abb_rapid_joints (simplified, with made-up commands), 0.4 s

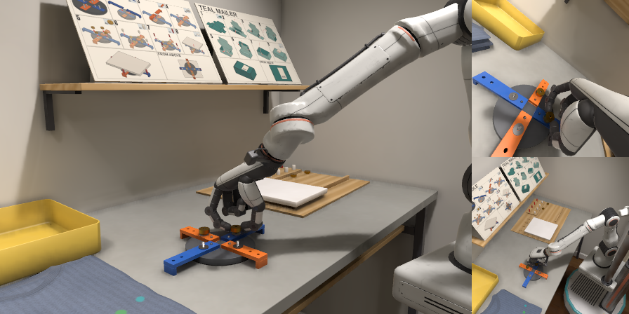R joints -56 9 117 -57 39 67, 438 421 27, 0 0 -100, 97 23 -1, 0, tips 11 51 155, 38 81 156, 9 63 99, -14 59 88, -31 58 79. Torso joints 368. Base. Camera -263 913 358, 81 -56 -18, -57 -82 0
MoveAbsJ [-55.5,9.0,117.3,-56.6,39.3,67.1], v10, fine, tool0;
g_MoveTo 0.0;
Set_thumb [10.6,51.0,154.5];
Set_index [38.1,81.0,156.1];
Set_middle [9.1,62.9,99.1];
Set_ring [-14.3,59.1,88.4];
Set_little [-31.0,57.7,79.0];
Set_torso [367.6];
Set_base [0.0,0.0,0.0];

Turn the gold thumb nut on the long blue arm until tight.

MoveAbsJ [-55.6,8.9,117.5,-56.7,39.3,67.3], v10, fine, tool0;
Set_thumb [19.4,52.3,152.6];
Set_index [32.1,77.4,153.4];
Set_middle [9.1,62.9,98.8];
Set_ring [-14.4,59.1,88.2];
Set_little [-30.5,57.8,78.9];
